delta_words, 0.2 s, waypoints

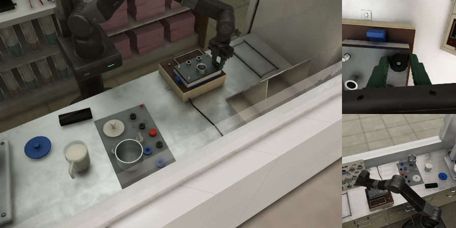R 248 969 1031, 0 100 0, 65 0 -76, 35. Base. Camera 1099, 3 80 60, 100 -3 0

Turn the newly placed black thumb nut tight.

R right 0 tipaway 0 close 35 B500500500
